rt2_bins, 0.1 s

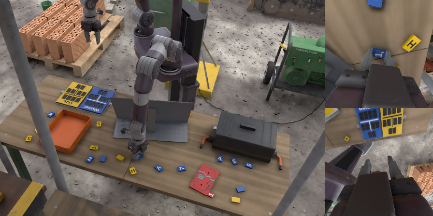R 384 -130 349, 0 0 -100, 77 -64 0, 50. L 347 466 19, -1 -1 -100, 93 36 -1, 37. Base. Camera 678 1357 1270, -32 -64 -69, -91 41 5

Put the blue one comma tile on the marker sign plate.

0 128 128 128 128 128 128 119 131 127 133 128 128 126 183 128 128 128
